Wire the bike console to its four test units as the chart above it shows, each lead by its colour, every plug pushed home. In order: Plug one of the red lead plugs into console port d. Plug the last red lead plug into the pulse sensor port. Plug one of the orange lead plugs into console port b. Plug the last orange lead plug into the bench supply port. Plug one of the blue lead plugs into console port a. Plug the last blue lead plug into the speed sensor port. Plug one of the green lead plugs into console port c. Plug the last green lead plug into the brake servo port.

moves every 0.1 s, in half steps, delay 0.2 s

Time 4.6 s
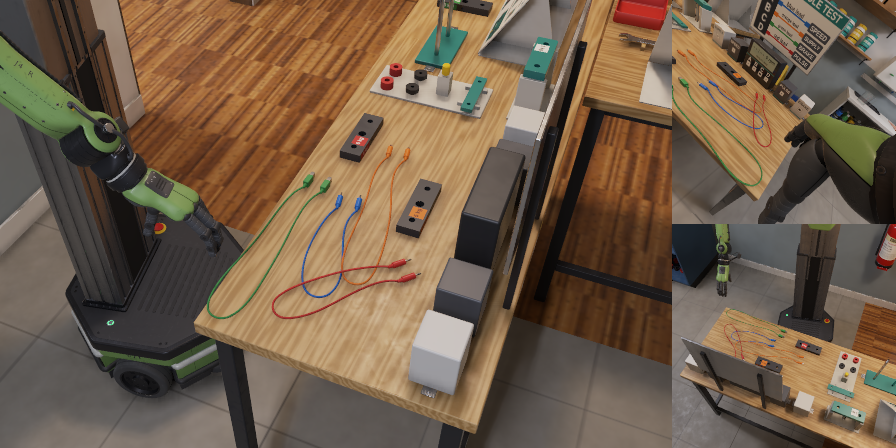C546 R437717455500600500598500481096t515488623i521606624m504606625r487607622e368612463

hold
Rm500498500
Ri498500500m500481499r500489501
Ri496500500m500456485r500458494
Ri495500500m502444462r502436467
Rm502457456r503447447
Ri498500500m502481467r502476456
Rr501496477
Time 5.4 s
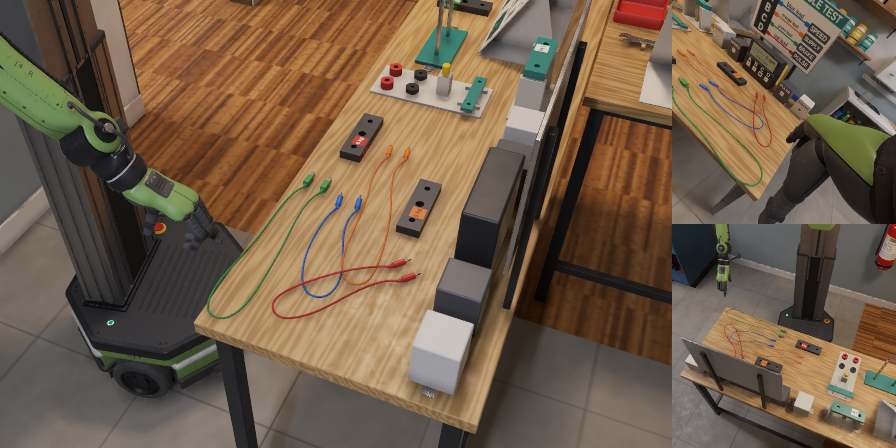C546 R437717455500600500598500481073t515488623i516605624m505548592r489544593e368612463

Rm500499493r500499493
Rt500501500i499499500m500500496r500500495
Rt500509501i499491501
Rt500512501i500489501
Rt500514500i500485497
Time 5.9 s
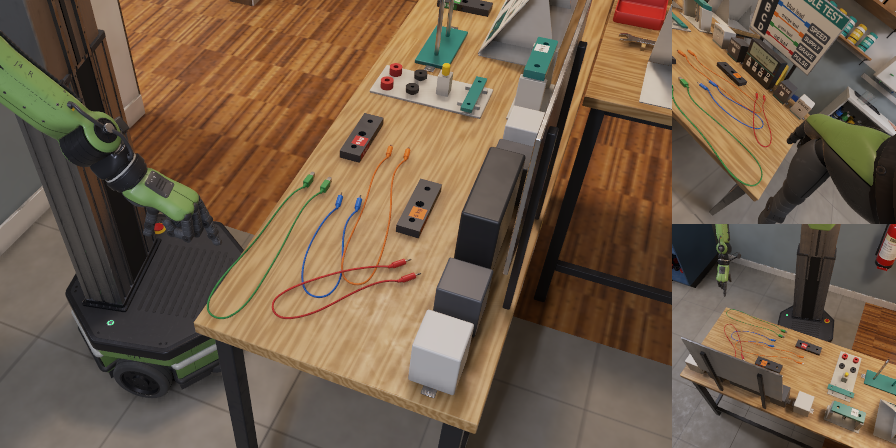C546 R437717455500600500598500481068t515490623i515602625m506544575r490540567e368612463

Rt500512494i500487490
Rt500513487i501485483
Rt500512484i501489486
Rt501510487i502490492
Rt501513493i501490498
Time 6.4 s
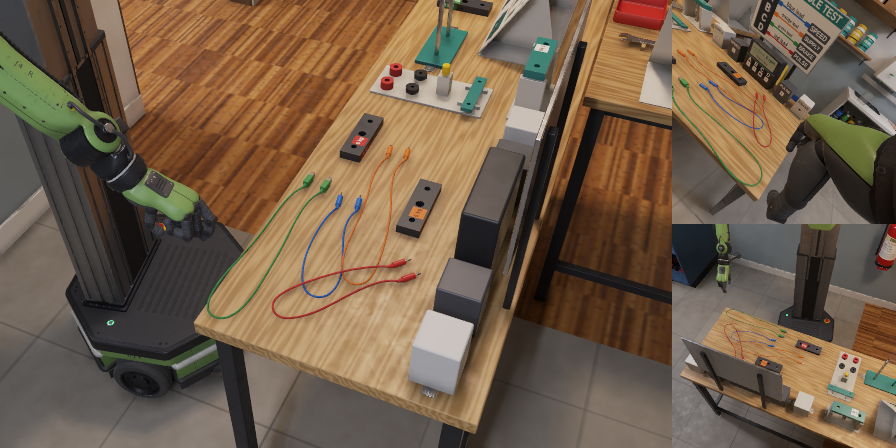C546 R437717455500600500598500481034t516512613i516578610m506544575r490540566e368612463

Ri501489500
Rt501511499i500495500
Rt501504500i500499500
Rt500501499i501495498m500500498r500500498
Rt500495500i501498500m500500499r500500499
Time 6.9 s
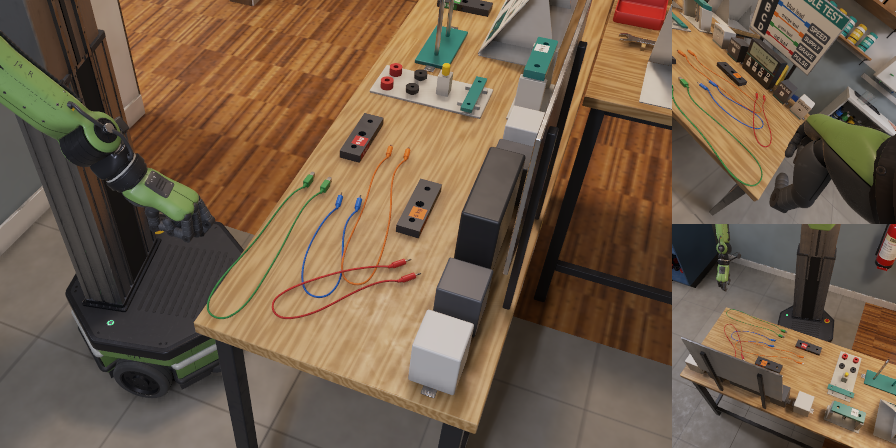C546 R437717455500600500598500481013t517527606i517568608m506544575r490540566e368612463

Rt500501500i500498500
Rt500503499i500497499
Rt501511497i501490496m500500498r500500498
Rt500501500i500499500m500500501r500500501
Rt500499501i499503501
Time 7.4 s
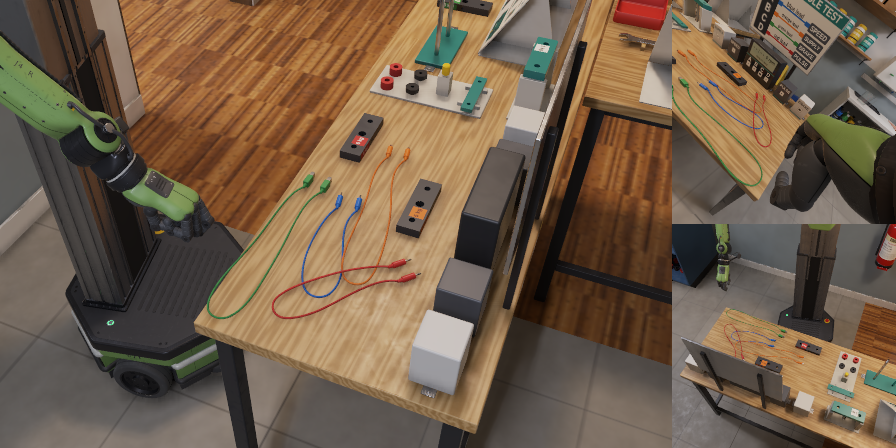C546 R437717455500600500598500481005t517531604i518559605m506544572r490540564e368612463

Rt500497502
hold
hold
B501500501
B507500509
B517500523
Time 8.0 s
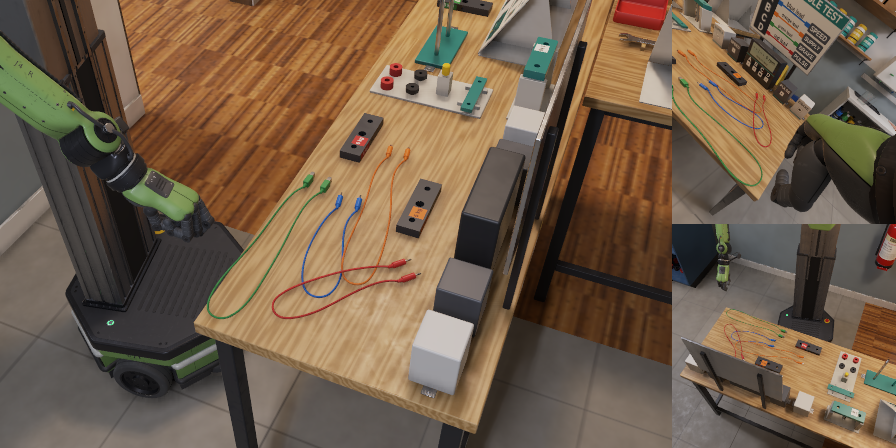C546 R437717455500600500598500481010t517529606i518565607m506544574r490540566e368612463

R506500501 B529501539
B539502553
R514500503 B547503564
B553503570
B556504574
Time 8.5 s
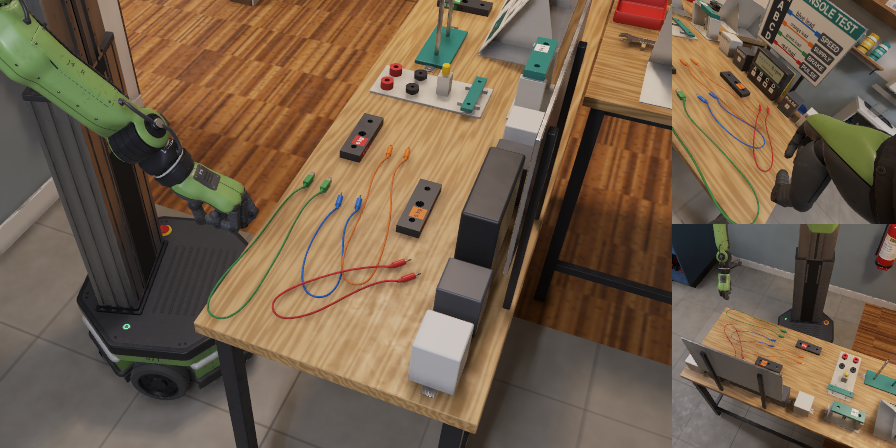C546 R466717461500600500600500493010t518529606i518565607m506544574r490540566e403612461

B555504574
B553504571
B548503562
B541502553
B531501540
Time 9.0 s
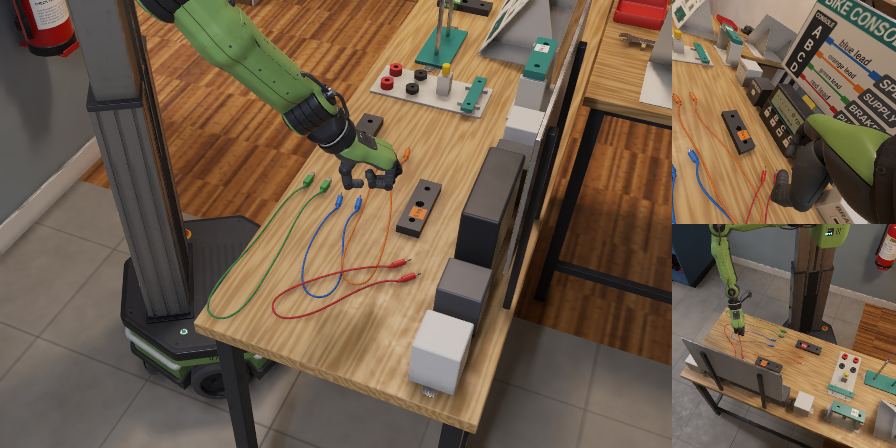C546 R525717488500600500598500519010t518529606i518565607m506544574r490540566e463611471

R493498497 B519501525
B508501511
R491498496
hold
R498500498
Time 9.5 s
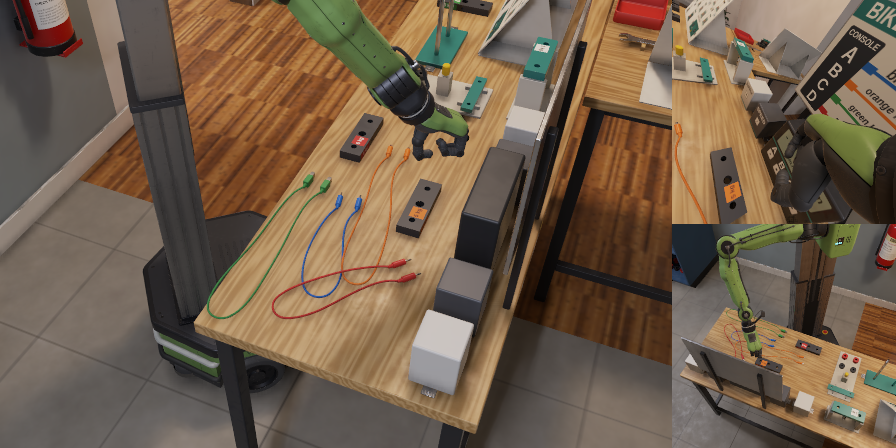C546 R546717503500600500596500529010t518529606i518565607m506544574r490540566e481611477

hold
hold
hold
hold
R498500498500502500500
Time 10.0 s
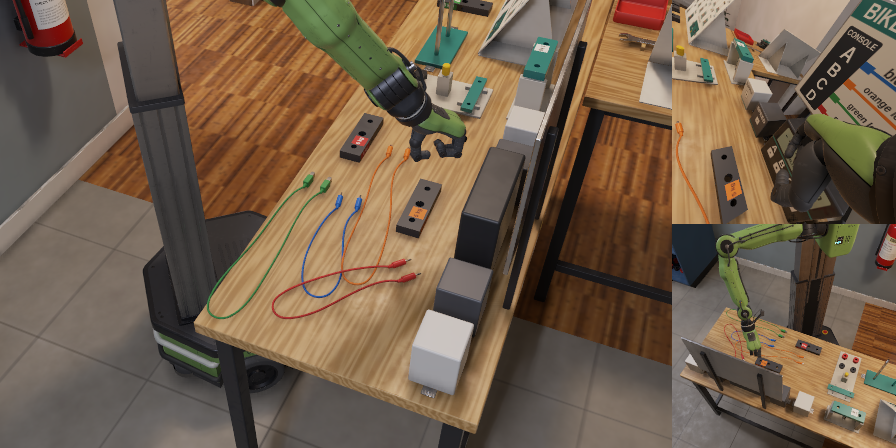C546 R546717503500600500596500529010t518529606i518565607m506544574r490540566e481612477

R499502494502510500500
R498506488502518500500
R497510482504526499500
R492510479504530499500
R492512475504534499500
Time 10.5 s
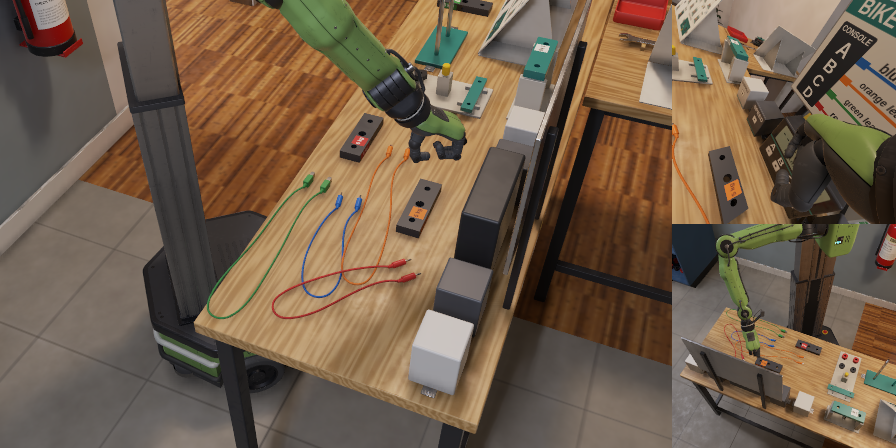C546 R545718501500600501598500521010t518529606i518565607m506544574r490540566e479613477

R492512475504534499500
R492512477506534499500
R490512477506532499500
R488512478506532499500
R488512476504532497500
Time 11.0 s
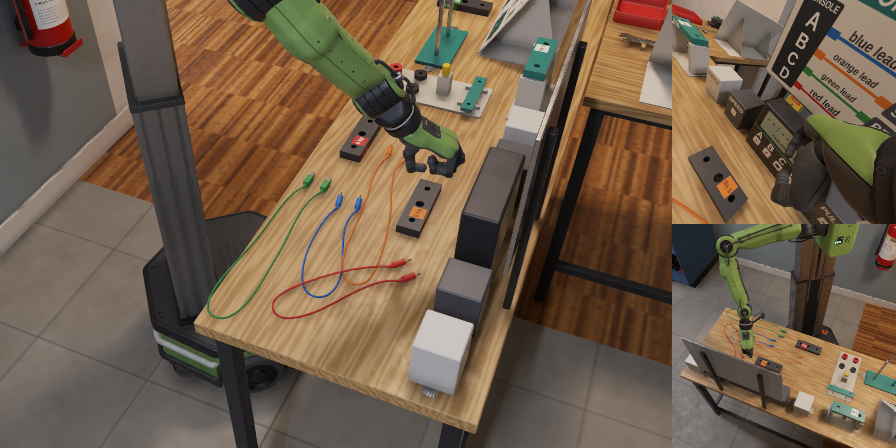C546 R543721495502600506600499491010t518529606i518565607m506544574r490540566e473618476

R486512478504534497500
R486512478506534497500
R484512478506532497500
R484512478504532497500
R482512479504534497500
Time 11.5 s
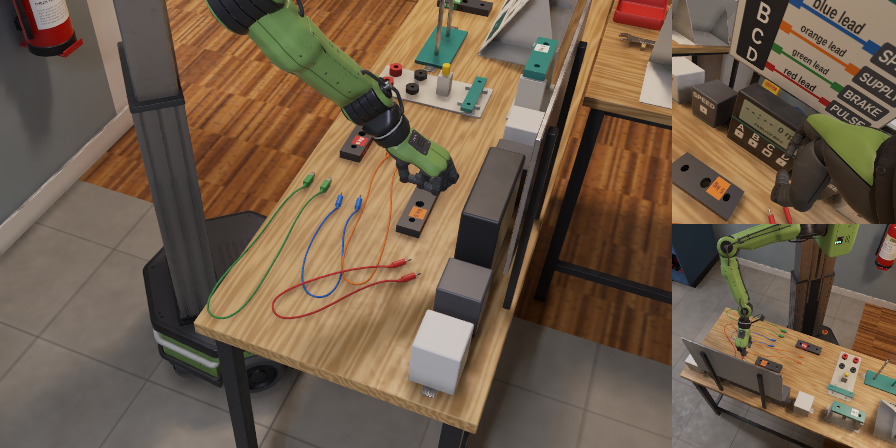C546 R540724489506599510593498462010t518529606i518565607m506544574r490540566e468623476

R482512479506534497500
R480512479506532497500
R480512481504532497500
R478512481503532495500
R479512483503532495500
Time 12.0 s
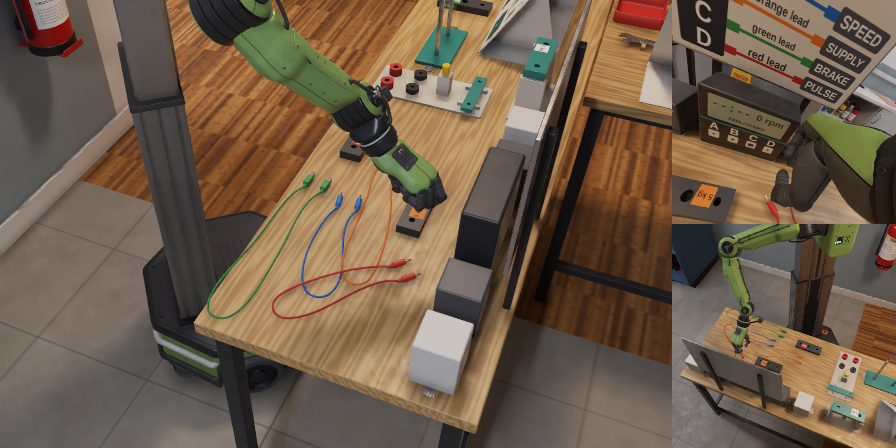C546 R535728483512599511577498437010t518529606i518565607m506544574r490540566e462627477

R481510485503528495500
R484508489502520498500
R491504494502510500500
R496502499500504500500
hold
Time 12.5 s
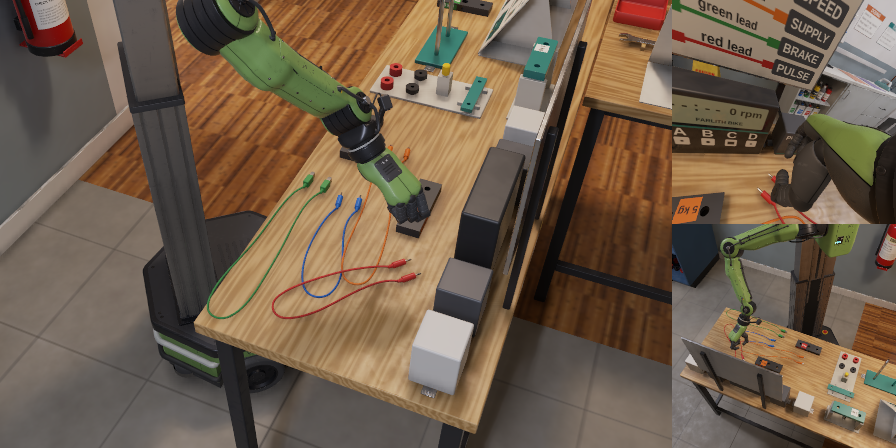C546 R531730480518598510560498420010t518529606i518565607m506544574r490540566e458631478

hold
hold
R500510500e500510500
R500526500e500526500
R500542500e496544503
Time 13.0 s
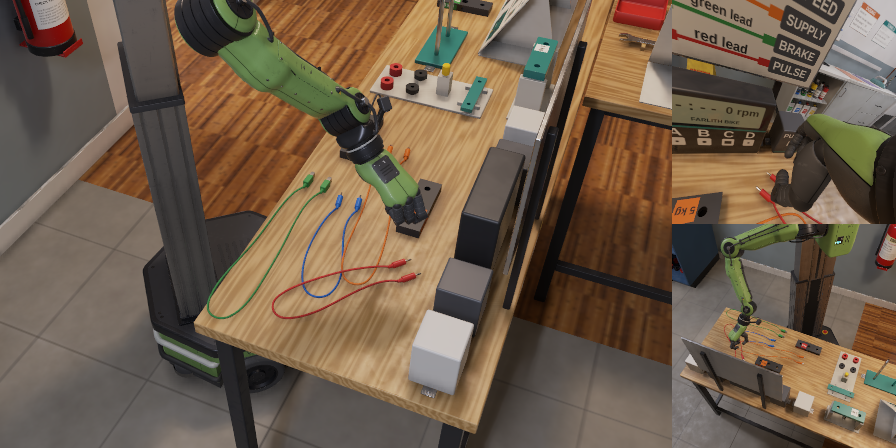C546 R530731480518598510560498420010t518529606i518565607m506544574r490540566e458632478

R502552500e491558506
R500554500e491560506
R500546502e498546500
R500530502e515522491
hold
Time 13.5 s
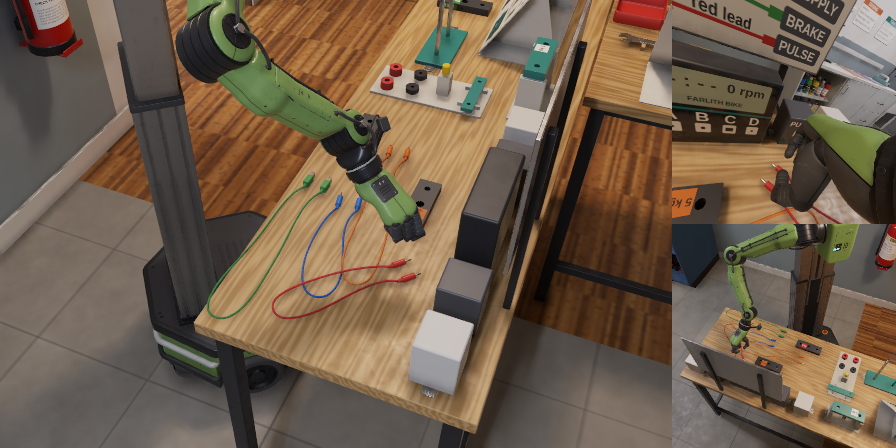C546 R530743480518598510560498420010t518529606i518565607m506544574r490540566e456645479

hold
hold
hold
hold
R495504497502508498500
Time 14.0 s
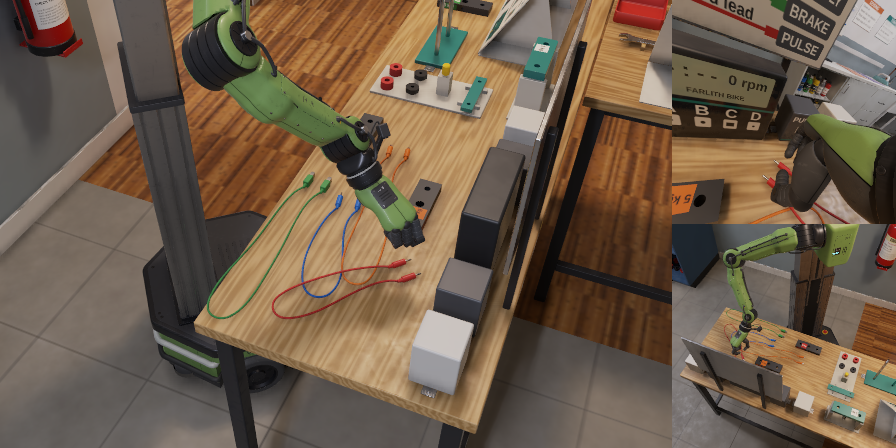C546 R530745480518598510560498420010t518529606i518565607m506544574r490540566e458646478

R488508492504516497500
R482510489503522495500
R477512486501526496500
R477516486501528496500
R479518487503528495500
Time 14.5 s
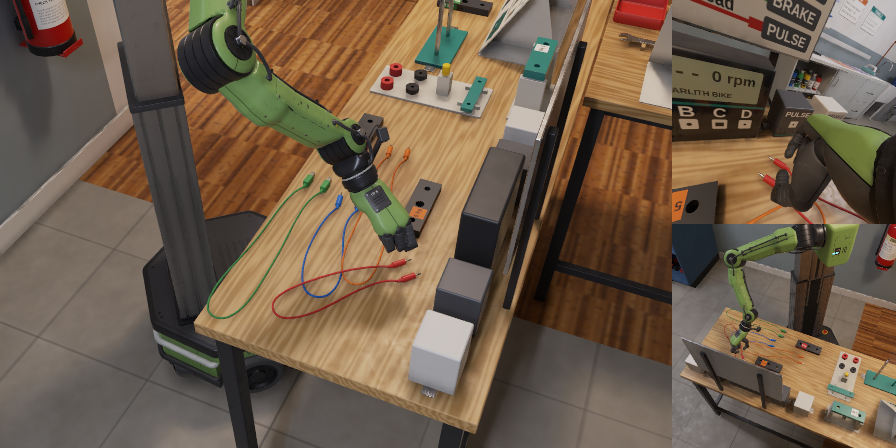C546 R527747477522597509545498411010t518529606i518565607m506544574r490540566e455649479

R486524492502520498500
R491530495502512500500
R498528500
R502520502500502502500
R502512502
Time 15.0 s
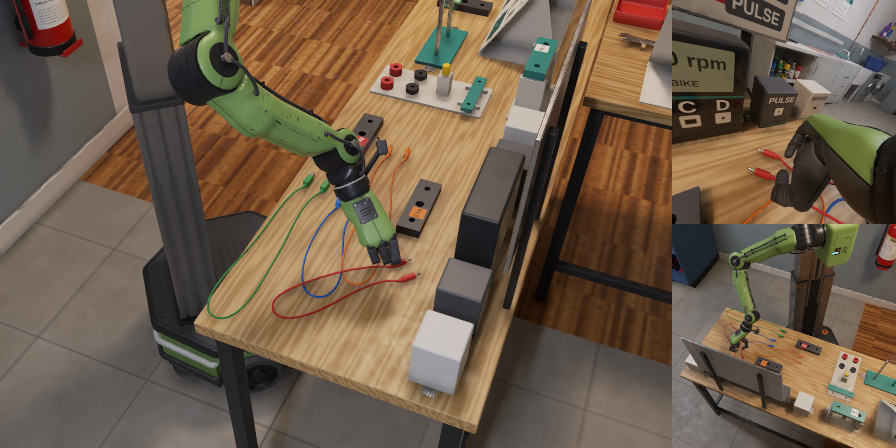C546 R524753476524597508533499406010t518529606i518565607m506544574r490540566e450658483

R500506502
hold
R500500500
hold
hold
R509508503500494500500
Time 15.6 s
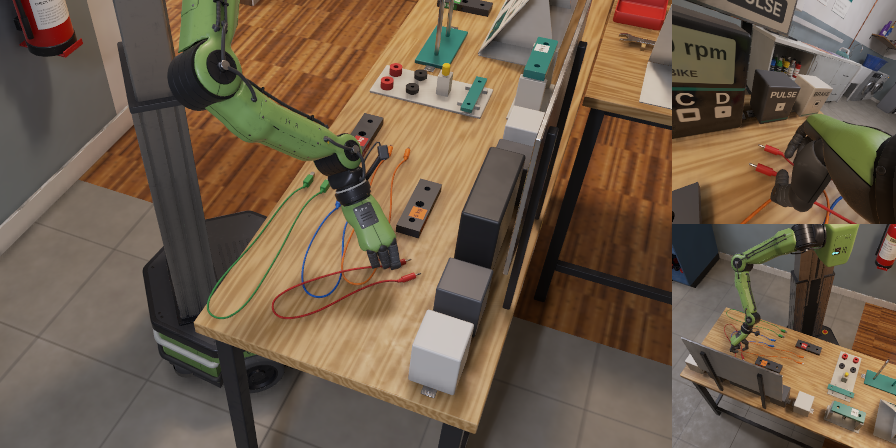C546 R524755476524597508533499406010t518529606i518565607m506544574r490540566e450660485

R515516505502490502500
R520524509502486502500
R522526510500486502500
R516524509500490502500
R509518505
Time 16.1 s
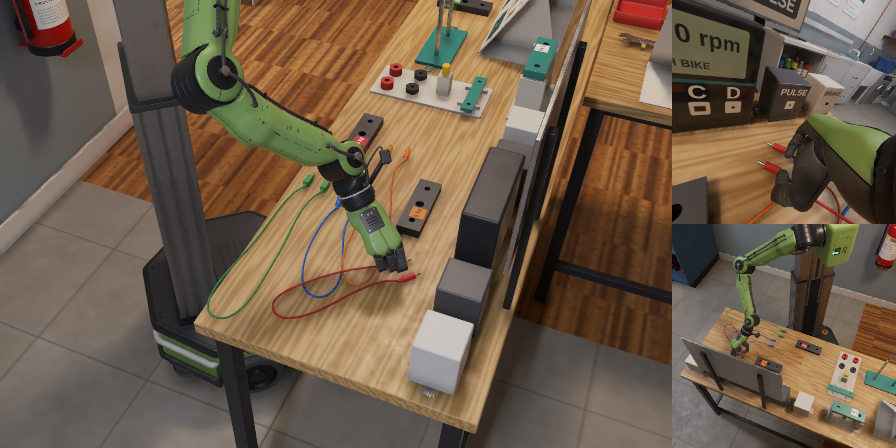C546 R528760477522597510541500409010t518529606i518565607m506544574r490540566e450666488

R504512501502498500500
R500508500
Ri500501501
hold
hold
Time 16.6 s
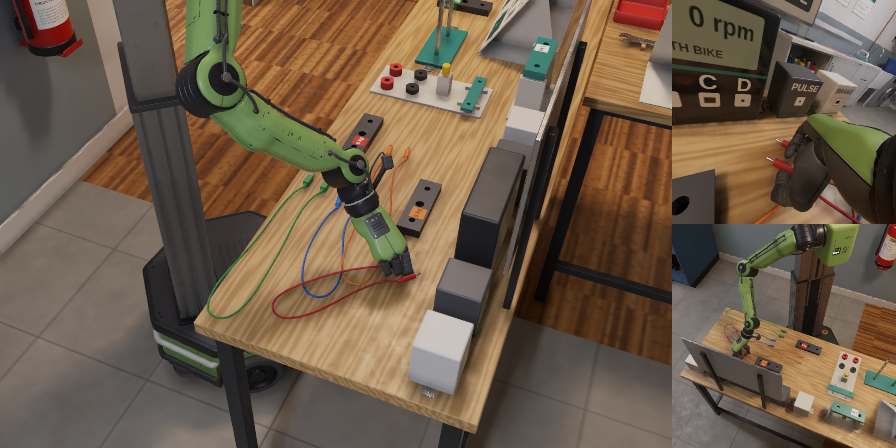C546 R529762478522597511543501410010t518529606i518564607m506544574r490540566e451669490

hold
R498510500500500502500
R498514500
R500500500500500500500i499502502 B500500500
hold
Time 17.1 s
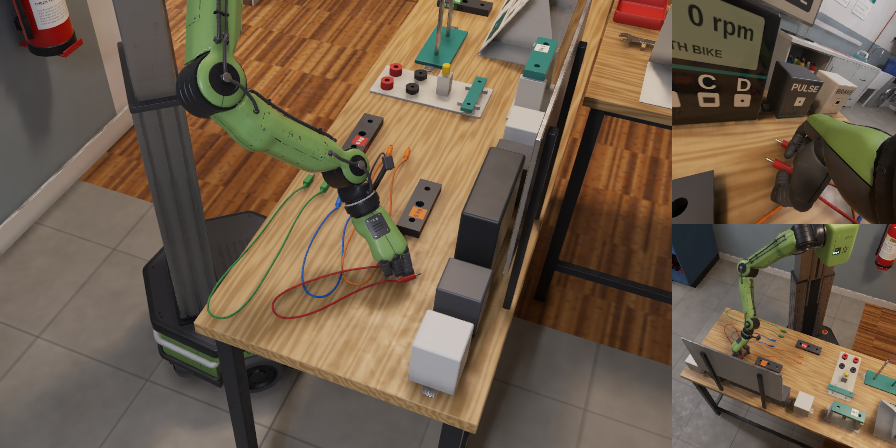C546 R529762478521597511543500410010t518529606i518564607m506544574r490540566e451669491

R498504500
Ri500500499
hold
hold
R498504502
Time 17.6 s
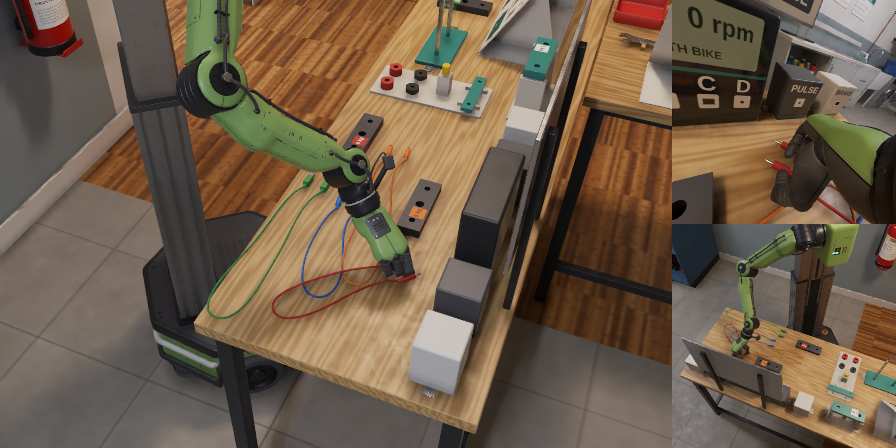C546 R529762477521597511543500410010t518529606i517565608m506544574r490540566e451669490

R496506503
R495510505
R495514505502502502500
R494516503i500500501
hold
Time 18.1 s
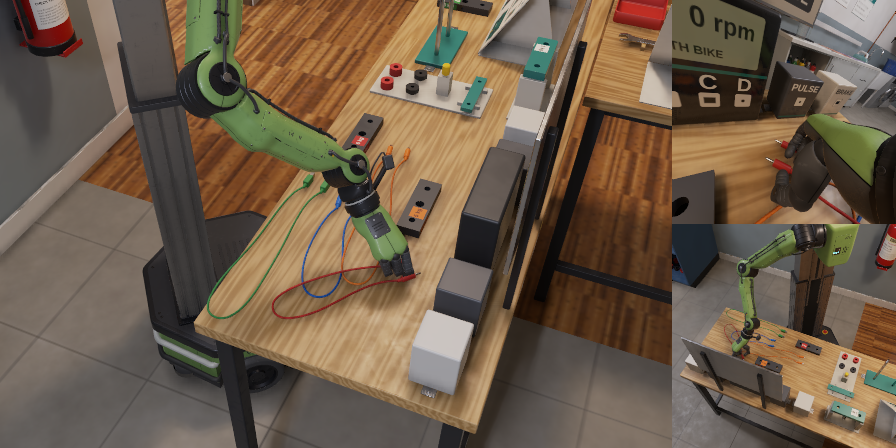C546 R529762478521597511543500410010t518529606i518565607m506544574r490540566e451669491

R494516501
Rt500505500i500496501
hold
hold
Ri500496501
Rt500501500i500497501
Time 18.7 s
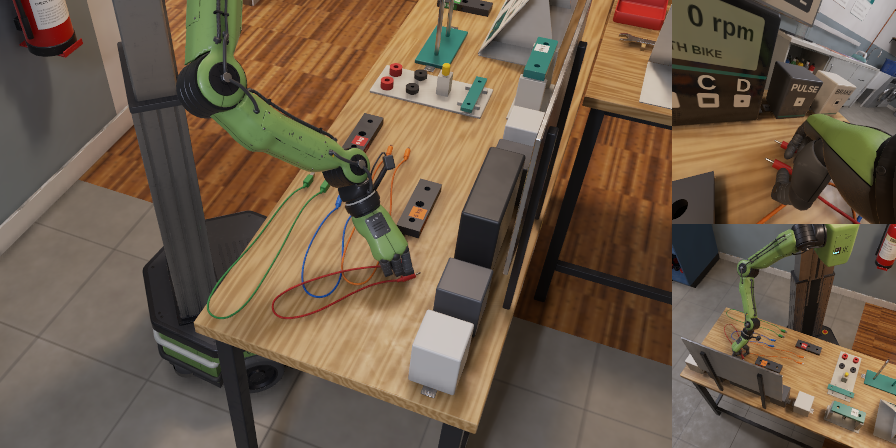C546 R529762478521597510543500410004t518533606i518561607m506544574r490540566e451670491

Rt500502500i500497502
Rt500501500i500501500
Rt500501499i500498499m500500499r500500499
Rt500504497i501495496m500500497r500500497
Rt501506496i502492496
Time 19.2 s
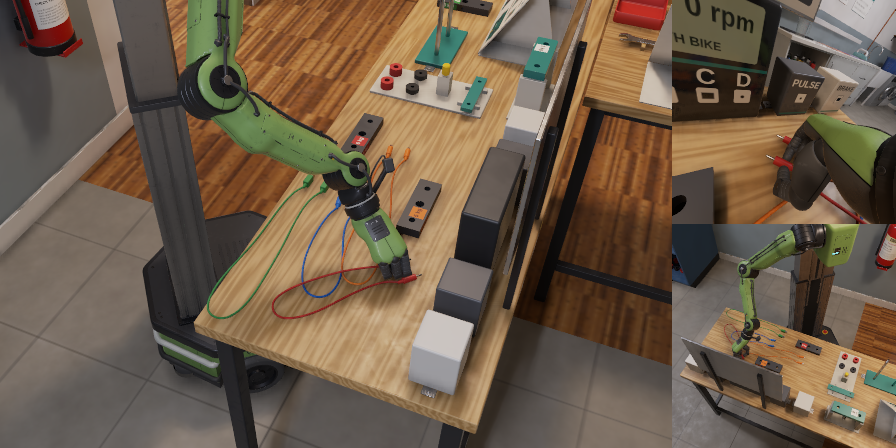C546 R529764478521597511543501410001t518535606i518558608m506544574r490540566e450670492

R500502500m500500497r500500497
Rt501507497i501492497m500500497r500500497
Rm500500497
Rm500500497r500500497
Rm500500497r500501497
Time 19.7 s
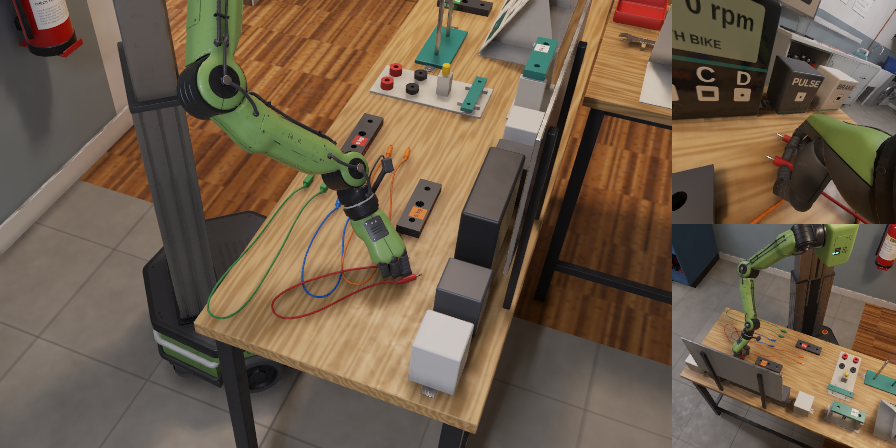C546 R528764478521597511543502409000t518535605i519556607m506544570r490540562e450671492

R500498500
R500488500m500500497r500501497
R500476500500500498500
R502460498497500496500m500500497r500501498
R500450498
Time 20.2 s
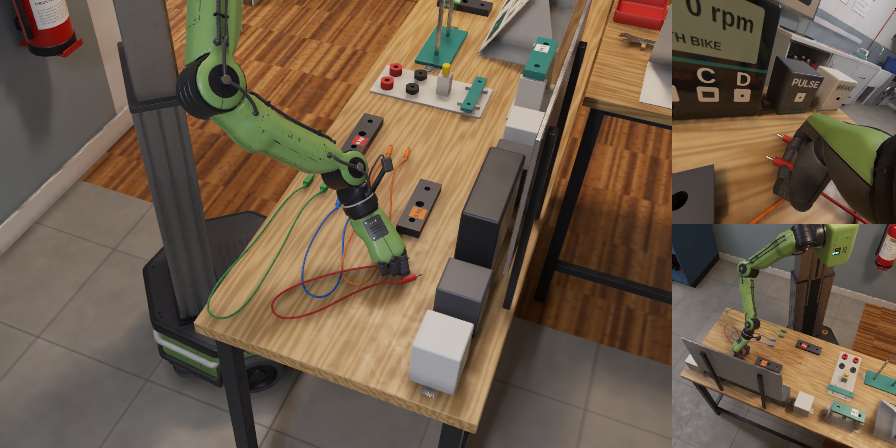C546 R528763478521597511543501410000t518535606i519556607m506544565r490541558e450668490

R500450502499498496500
R499462504m500501499r500501499
hold
hold
R500500500
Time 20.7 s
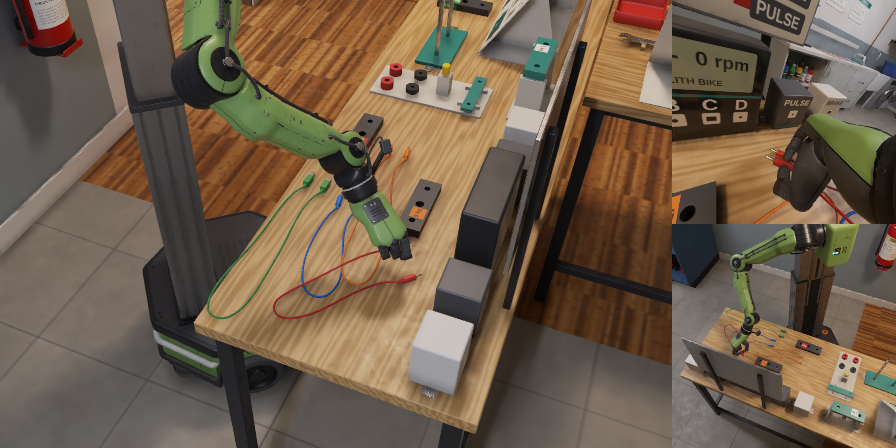C546 R529752478524597511543499410000t518535606i519556607m506544563r490543556e452657483

hold
R500496500
R500484500e500486500
R500470502e498474502
R500466502e498470502
R500476500e500478500
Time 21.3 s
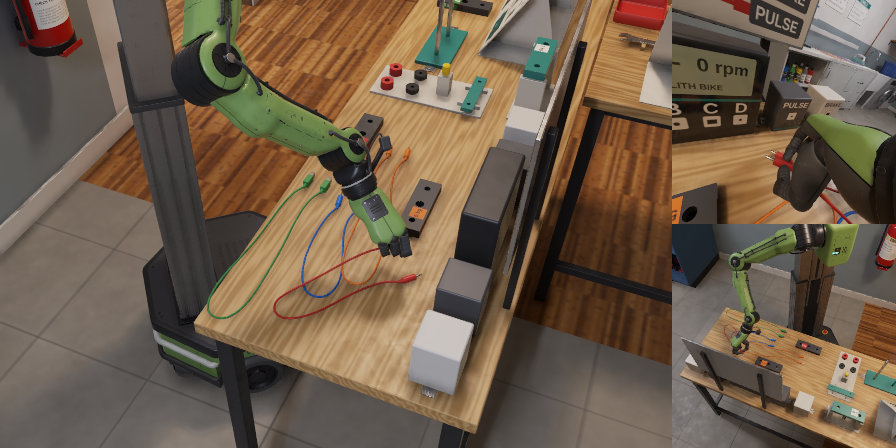C546 R529750478524597511543499410000t518535606i519556607m506545562r490543555e452654483

hold
R500498500
hold
hold
R505498495498510498500
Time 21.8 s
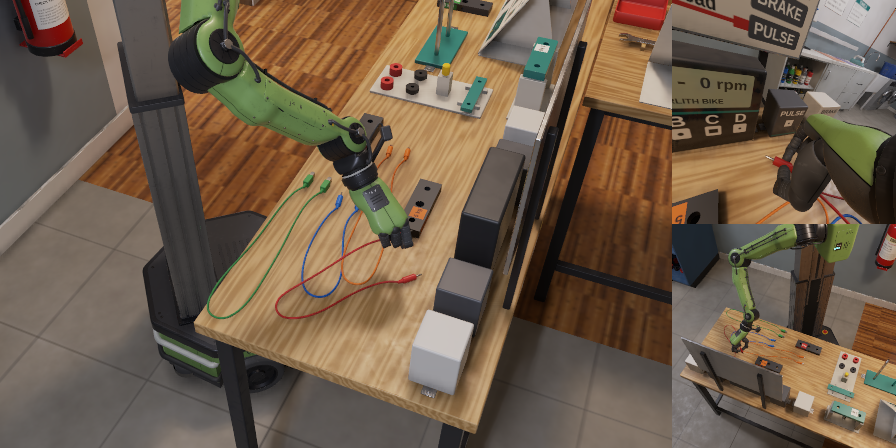C546 R529746478524597511543499410000t518535606i519556607m506545562r490543555e452651483

R512498490495520497500
R516500487495530495500
R516502489495534495500
R517502491495536495500
R513502496497536496500
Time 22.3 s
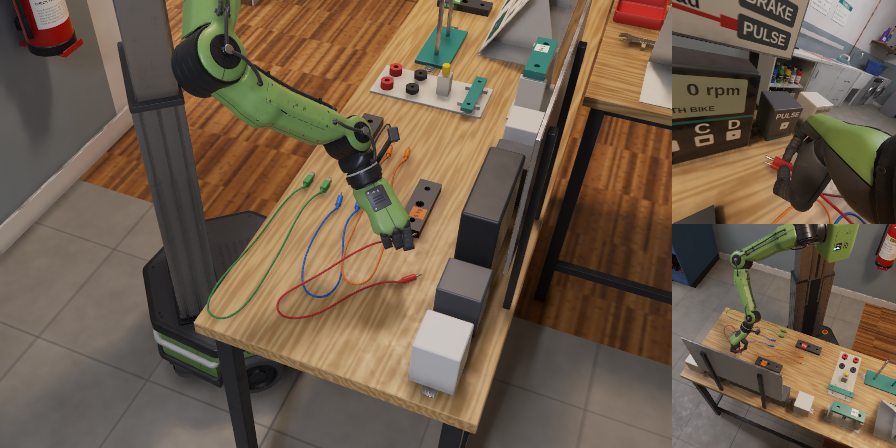C546 R531746476527596504528496404000t518535606i519556607m506545562r490543555e453657487

R513502502497536496500
R511504506500536498500
R510504512500538500500
R507504519500538500500
R507502525502536502500
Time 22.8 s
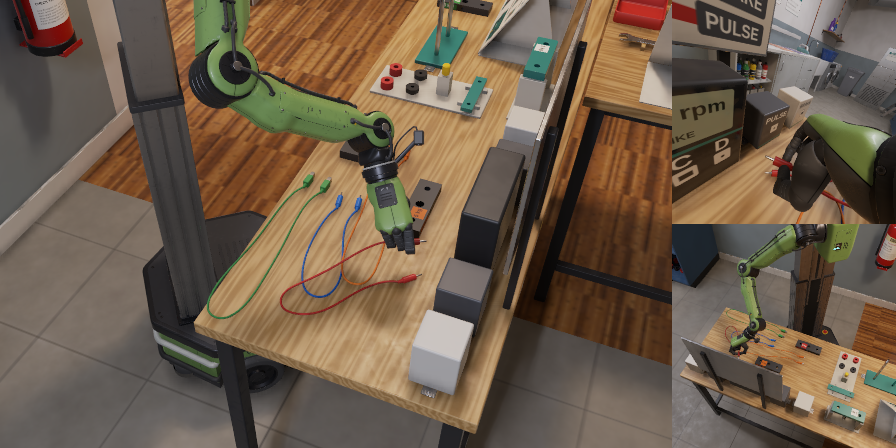C546 R535747476529595492493494400000t518535606i519556607m506545562r490543555e458668495

R508504531503534504500
R509504537505534503500
R511506537505532503500
R513512530505524505500
R518518519507516503500
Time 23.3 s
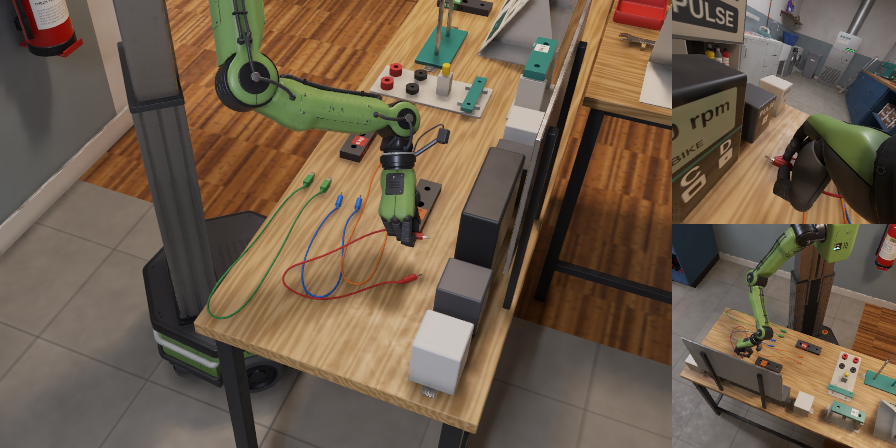C546 R536748483524596487465496406000t518535606i519556607m506545562r490543555e466678506

R516520507
R512516500504502501500
R506512497
hold
R500500500
